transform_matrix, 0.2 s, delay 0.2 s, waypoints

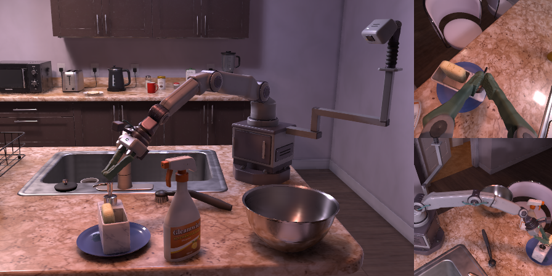R 721 -29 188, 68 -22 -70, -32 -95 -1, 0. Camera 1377 889 574, -74 -63 -25, -65 76 1
matrix: 0.661 -0.319 0.680 0.721 -0.230 -0.948 -0.221 -0.029 0.715 -0.010 -0.699 0.188; gripper: 0.000

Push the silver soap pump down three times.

matrix: 0.656 -0.319 0.684 0.719 -0.233 -0.948 -0.218 -0.029 0.718 -0.016 -0.696 0.157
